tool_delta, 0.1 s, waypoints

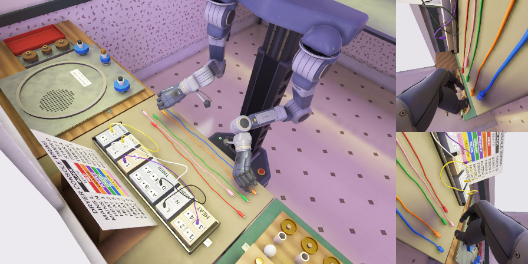R -97 828 806, -45 79 41, -70 -3 -71, 11, tips 15 28 124, 15 65 125, 6 43 74, -10 40 66, -21 39 59. L 263 885 457, 62 57 -54, 63 4 77, 12, tips 14 -28 124, 15 -66 126, 7 -44 74, -10 -40 66, -21 -39 60. Base. Camera 920, 5 78 63, 100 -7 0

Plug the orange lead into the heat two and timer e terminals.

R515475556502466502501t500499500i500500500m500500500r500500499l501500500 L501500500500500500501t500501500i500499500m499500500r500500499l500500500 B500500500
